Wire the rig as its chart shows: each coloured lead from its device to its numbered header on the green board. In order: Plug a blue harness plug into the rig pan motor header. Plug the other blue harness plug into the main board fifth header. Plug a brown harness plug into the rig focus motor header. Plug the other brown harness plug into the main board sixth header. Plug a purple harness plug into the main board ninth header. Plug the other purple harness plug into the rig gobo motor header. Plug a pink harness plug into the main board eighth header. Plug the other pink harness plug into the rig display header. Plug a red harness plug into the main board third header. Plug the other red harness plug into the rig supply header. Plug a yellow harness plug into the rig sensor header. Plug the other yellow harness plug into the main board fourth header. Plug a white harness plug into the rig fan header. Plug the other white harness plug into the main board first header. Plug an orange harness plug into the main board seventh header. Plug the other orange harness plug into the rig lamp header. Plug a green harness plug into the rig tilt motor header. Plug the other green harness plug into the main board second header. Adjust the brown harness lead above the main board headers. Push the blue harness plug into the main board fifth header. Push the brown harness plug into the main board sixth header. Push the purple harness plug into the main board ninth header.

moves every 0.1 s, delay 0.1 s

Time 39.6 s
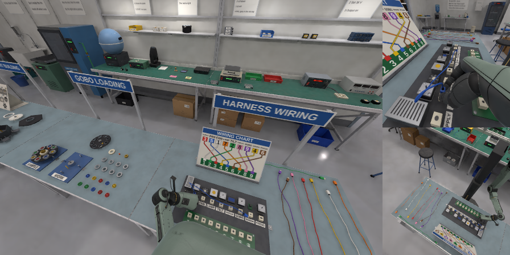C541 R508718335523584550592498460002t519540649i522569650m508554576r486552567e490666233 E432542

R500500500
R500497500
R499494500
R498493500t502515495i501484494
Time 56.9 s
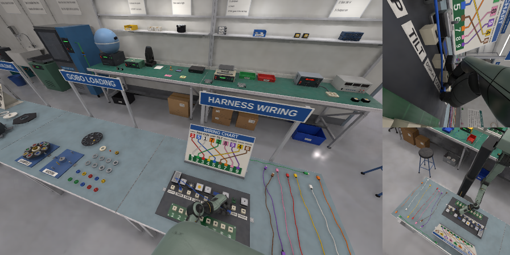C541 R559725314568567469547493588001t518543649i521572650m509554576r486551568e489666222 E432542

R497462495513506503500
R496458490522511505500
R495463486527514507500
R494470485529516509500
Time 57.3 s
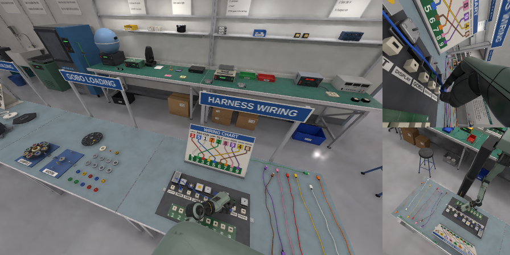C541 R557709311560577479558476578001t518542649i521572650m509554576r486551568e487665215 E432542

R493476485529517510500
R493480485528517510500
R493482485527517510500
R494484486525516510500
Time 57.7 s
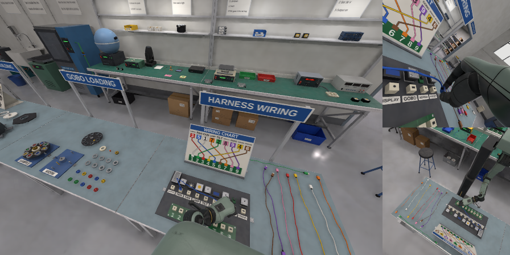C541 R553699306545589503579459545001t518542649i521572650m509554576r486551568e484662204 E432542

R495488489519512508500
R496492492512508505500
R498496497506504502500
hold
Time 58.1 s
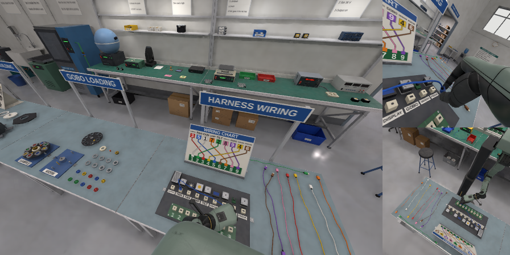C541 R550694302537591520589459521001t518542649i521572650m509554576r486551568e482660197 E432542

hold
hold
hold
R500500499
B501500500
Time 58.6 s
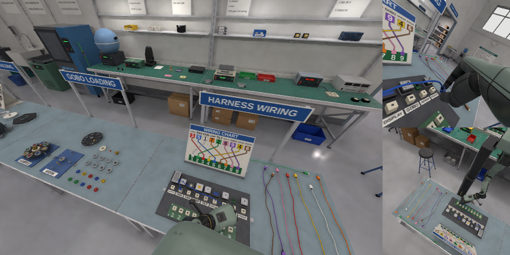C541 R550694302537591520589459521001t518542649i521572650m509554576r486551568e482660197 E432542

B508500500
B521500500
R498500501 B535500500
B543500501
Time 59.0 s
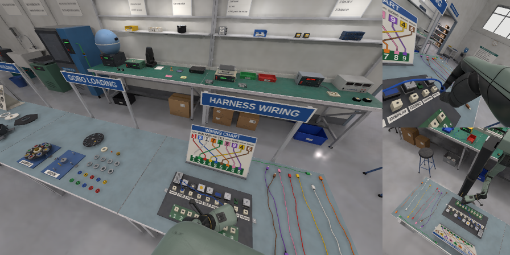C541 R550695302537591521589459521001t518542649i521572650m509554576r486551568e482660197 E432542

B543500501
B537500500
B525500500
R504500499500500501500 B511500500
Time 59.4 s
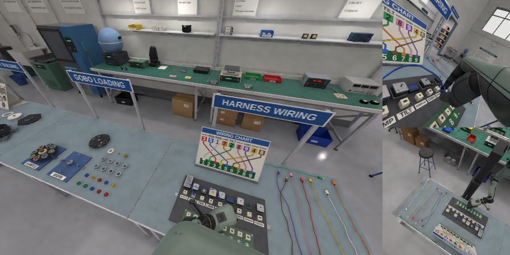C542 R551694302538590520589459521001t518542649i521572650m509554576r486551568e485660195 E432542

R503500499
Rt504516495
hold
hold
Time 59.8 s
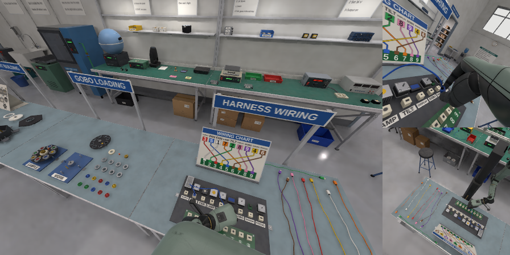C541 R550694302537591520589459521001t519542649i521572650m509554576r486551568e481660197 E432542

hold
hold
hold
R498501496506504503500
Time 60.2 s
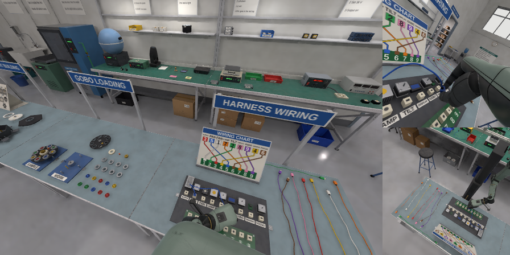C541 R551694302537591520589459521001t519542649i521572650m509554576r486551568e482660197 E432542

R495502491512509507500
R493503486518514510500
R492505483523518513500
R491506481525519514500
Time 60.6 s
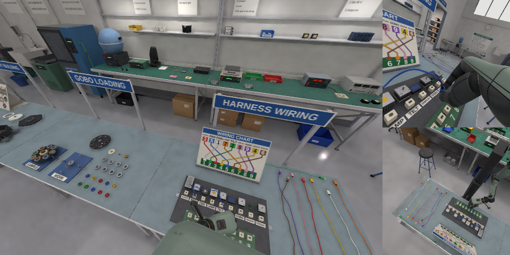C541 R548695298531589534595468498001t519542649i521572650m509554576r486551568e481658193 E432542

R490508481524519514500
R490518483521518513500
R491528487517516510500
R495530493510509506500
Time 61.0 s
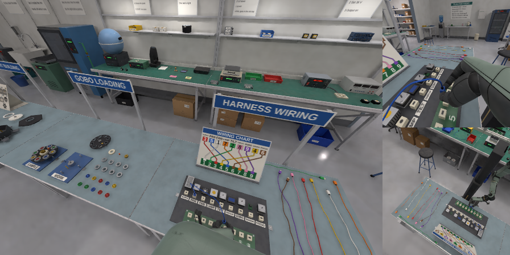C541 R543701291527578556593494464001t519542649i521572650m509554576r486551568e480654184 E432542

R499526497503503503500
R500515499
R499505500
hold
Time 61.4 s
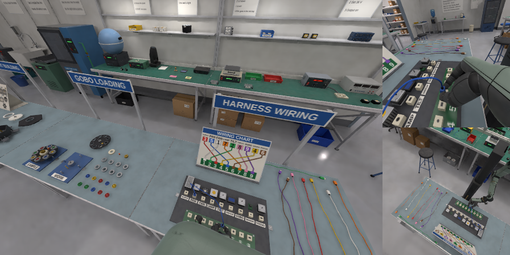C541 R543710290527576559591500459001t519542649i521572650m509554576r486551568e481654183 E432542

Rt502516495
hold
Rt502518494i503482494
R497504503499500499500t503521493i504479492
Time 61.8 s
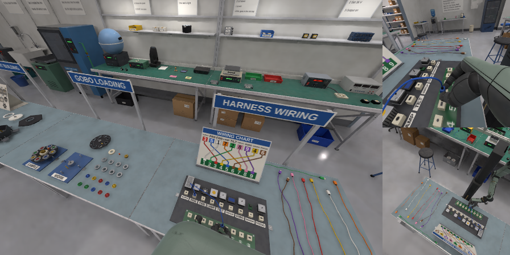C541 R542710290527576559591500459001t519542649i521572650m509554576r486551568e481654183 E432542

R493509506499499499500
R493512507499499499500
R494512505499499499500
R496509503
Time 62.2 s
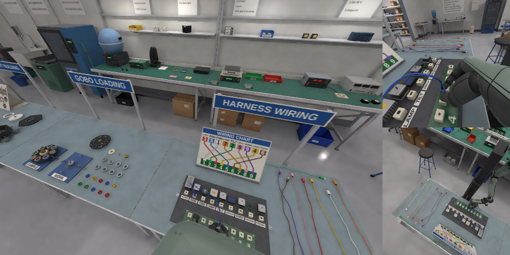C541 R540714292527577558591498460001t519543649i522571650m509554576r486551568e485655185 E432542

R499505501
hold
R500501500
hold
hold
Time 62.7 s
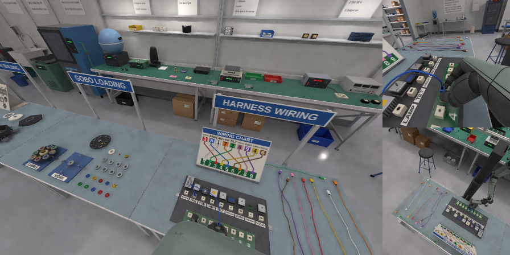C541 R539717293527577558592498460001t519543649i522571650m509554576r486551568e487655186 E432542

R500500500499501501500
R501501500500503502500
R502502500500502502500
R502503500500501501500
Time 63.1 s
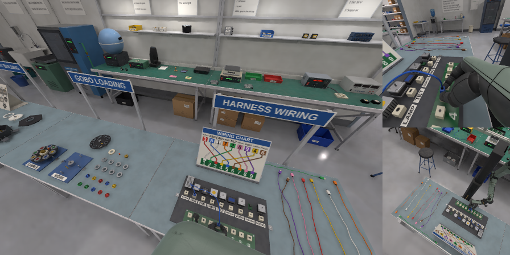C541 R540717293527577557591499458001t519543649i522571650m509554576r486551568e487656187 E432542

R501502500
R500502500
R500502500
R500503501
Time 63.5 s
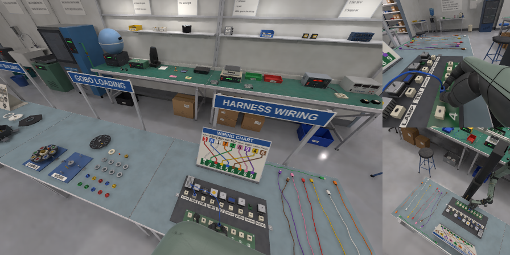C541 R540718293527577557591500458001t519543649i523571650m509554576r486551568e486656187 E432542

R500504501
hold
R500504500t504521492
hold
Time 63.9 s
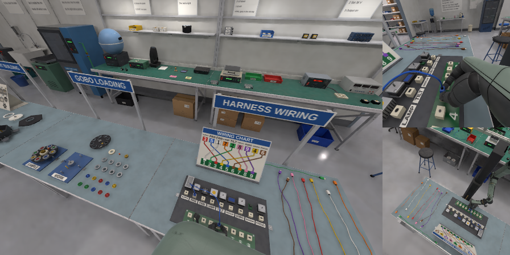C541 R540718293527577557590499457001t519542649i523571650m509554576r486551568e486656188 E432542

R500504501
hold
hold
R500501500
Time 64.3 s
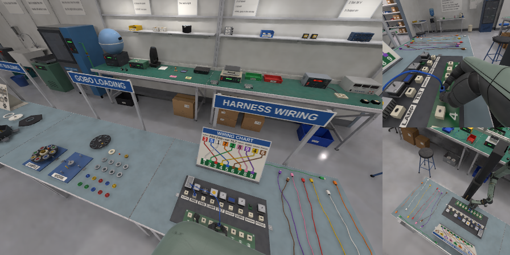C541 R540718293528577557590499457001t520543648i523571650m509554576r486551568e486656188 E432542

R499498500
R498495501
R497493500
R498497499
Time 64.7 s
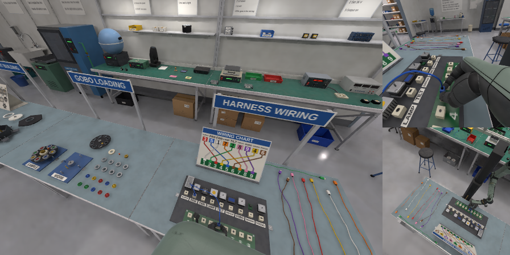C541 R539717293527577557591500458001t519542648i523571650m509554576r486551568e487656187 E432542

R500501500
hold
hold
hold
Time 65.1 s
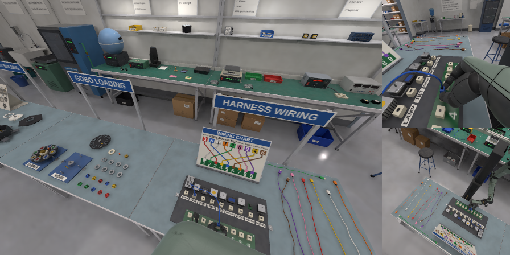C541 R539717293527577557591500458001t519542648i523571650m509554576r486551568e487656187 E432542

hold
R501502500500501501500
R501503500500502501500
R501503500
R501503500
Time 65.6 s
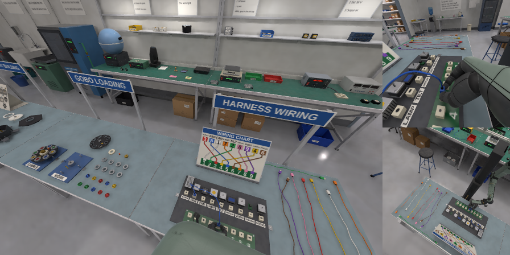C541 R540717293527578557590500456001t519542648i523571650m509554576r486551568e487656188 E432542

R501503500
hold
R500502500
R501503500
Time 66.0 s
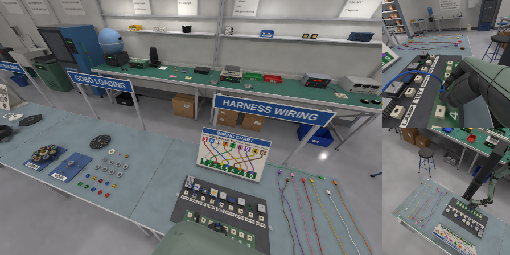C541 R540718293527578557590500456001t519542648i523571650m509554576r486551568e487656188 E432542

R501504501
R500505501
hold
hold
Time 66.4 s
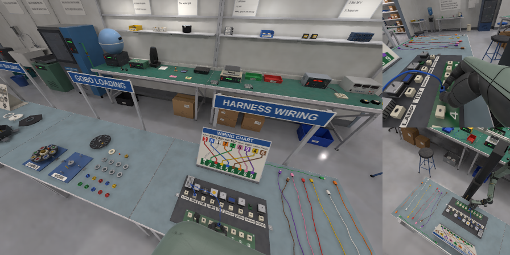C541 R540719293528577557590500456001t520542648i523571650m509554576r486551568e487656188 E432542

hold
R500502500t504521493
R500499500
R501497500
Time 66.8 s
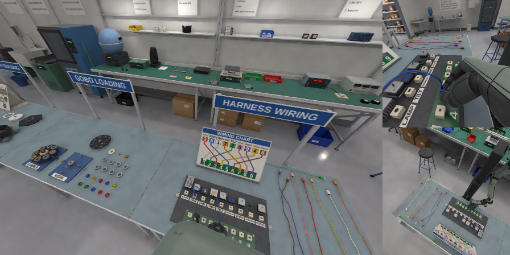C541 R540718293528577557590500456001t520542648i523571650m509554576r486551568e487656188 E432542

R501495500
R500493500
R500493500
R502493498
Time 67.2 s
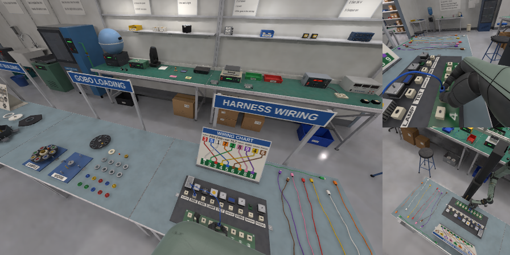C541 R540716293527578557590500456001t520542649i523571650m509554576r486551568e486656187 E432542

R504492496
R506492494
R507493493
R504495495
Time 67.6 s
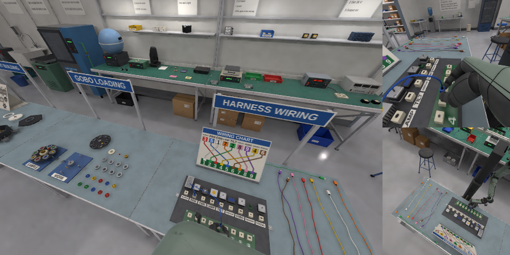C541 R542713291527578557590500456001t520542649i523571650m509554576r486551568e484655186 E432542

hold
hold
hold
hold
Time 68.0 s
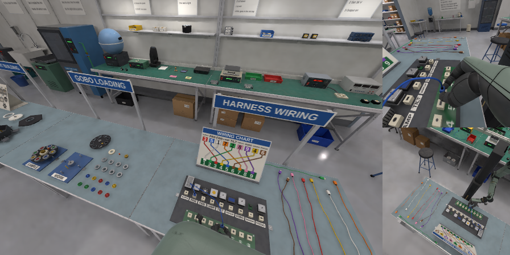C541 R543712290527578557590500456001t520542649i523571650m509554576r486551568e482654185 E432542

R496504504
R493508507
R493510507
R494510505
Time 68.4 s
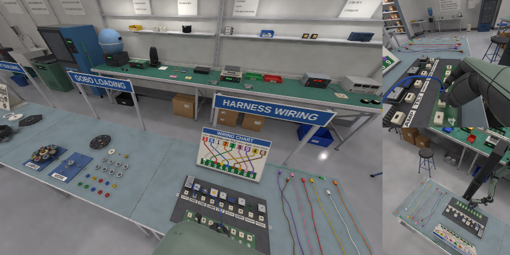C541 R541713292528578557590500456001t520542649i523571650m509554576r486551568e485655186 E432542

R497507503
R499504501500499500500
hold
hold
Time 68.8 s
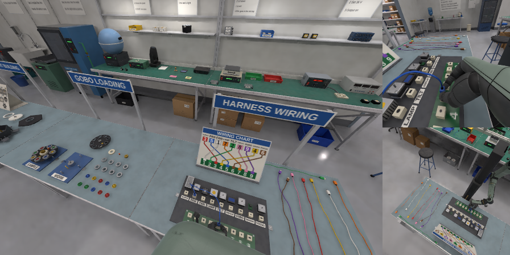C541 R540717293527578557590500456001t520542649i523571650m509554576r486551568e487656187 E432542

hold
R501502500
hold
R502502500
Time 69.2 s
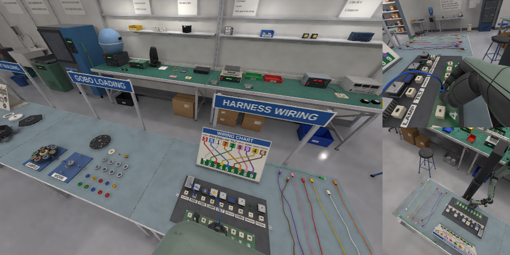C541 R540717293527578557590500457001t520542649i523571650m509554576r486551568e486656187 E432542

R502503500
hold
R500502500
R500503500
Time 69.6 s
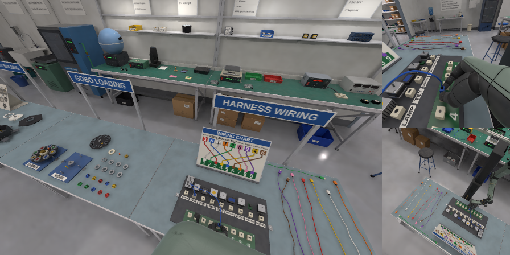C541 R540718293527578557590500457001t520542649i523571650m509554576r486551568e486656188 E432542

R500504500
R500505500
R500505501
R501505501
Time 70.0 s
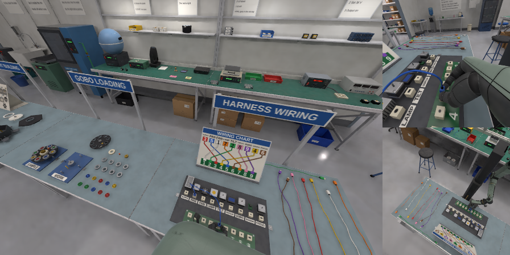C541 R540718293527577557590500457001t521542649i523571650m509554576r486551568e486656188 E432542

hold
hold
hold
R500502501
